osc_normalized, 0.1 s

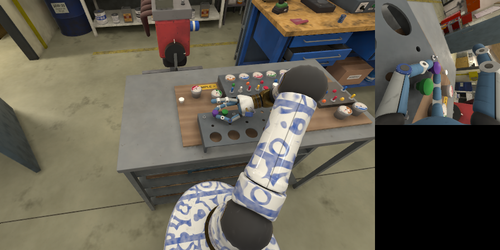R 502 -64 960, 7 94 -33, 81 13 57, 67, tips 0 -19 146, 71 41 146, -21 11 148. Base. Camera 14 140 1542, 60 -9 -80, -14 -99 0

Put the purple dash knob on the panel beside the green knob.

[0.000, 0.000, 0.000, 0.000, 0.000, 0.000, 0.28, 0.000, 0.000, 0.000, 0.000, 0.000, 0.000, 0.000, 0.000, 0.000, 0.000, 0.000, 0.000]
